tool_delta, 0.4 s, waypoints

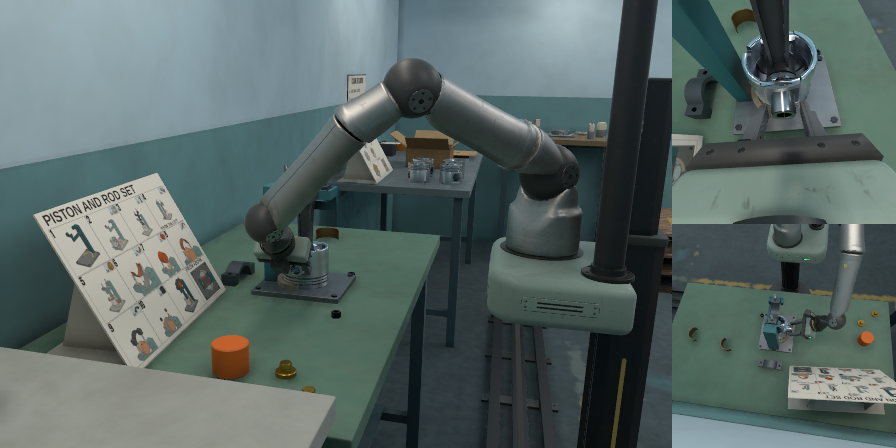R -83 419 1296, 21 63 75, 96 0 -27, 46. Camera 1269, 0 24 97, 100 -1 0

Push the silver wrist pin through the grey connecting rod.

R482500478500501500500
